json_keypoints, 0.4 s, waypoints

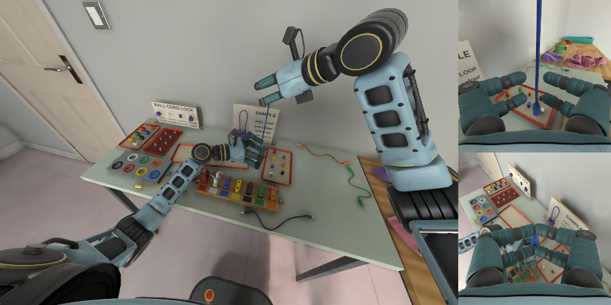R 543 17 333, 50 61 -61, 77 -64 0, 0, tips 19 -3 109, 19 6 111, -19 5 110, -19 -6 110. L 538 -20 144, 39 -92 -3, -92 -39 -1, 21, tips 19 18 109, 19 -18 109, -19 -19 109, -19 19 109. Base. Camera 131 18 514, 69 16 -71, 22 -97 0
{"right": {"points": [482.9, -55.6, 406.3, 535.7, 23.7, 332.7, 551.1, 10.9, 332.6], "thumb": [18.6, -3.3, 109.1], "index": [18.6, 5.6, 110.6], "middle": [-18.6, 5.4, 109.9], "ring": [-18.6, -5.6, 110.0]}, "left": {"points": [491.1, 90.1, 147.7, 519.0, -28.3, 143.5, 556.5, -12.5, 143.7], "thumb": [18.6, 18.5, 109.2], "index": [18.6, -18.4, 109.2], "middle": [-18.6, -18.9, 109.2], "ring": [-18.6, 18.9, 109.2]}, "base": [0.0, 0.0, 0.000]}

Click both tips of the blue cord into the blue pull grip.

{"right": {"points": [482.9, -55.6, 406.4, 535.7, 23.7, 332.7, 551.1, 10.9, 332.6], "thumb": [18.5, 10.9, 96.3], "index": [18.6, -14.8, 88.2], "middle": [-18.6, -14.1, 89.3], "ring": [-18.6, 13.9, 89.4]}, "left": {"points": [486.5, 91.7, 148.5, 514.5, -26.6, 144.2, 551.8, -10.9, 144.5], "index": [18.6, -18.2, 109.1], "middle": [-18.6, -18.8, 109.1], "ring": [-18.6, 19.1, 109.3]}, "base": [0.0, 0.2, 0.000]}
